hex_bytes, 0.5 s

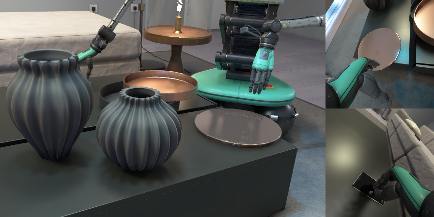R -333 502 1590, 0 100 0, -99 0 -17, 4, tips 15 33 125, 21 54 126, 4 52 126, -12 52 122, -27 64 109. L 390 425 1396, 2 95 31, 32 -30 90, 96, tips 15 13 123, 21 -105 124, 4 -107 125, -12 -107 122, -28 -101 104. Camera 810, 2 37 93, 100 -5 0

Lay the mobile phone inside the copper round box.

80080080080080080000080760A7DB810A227D5818A687F08157945688526CB5BA800800800800800800000800800800800800800800800800800800800800800800
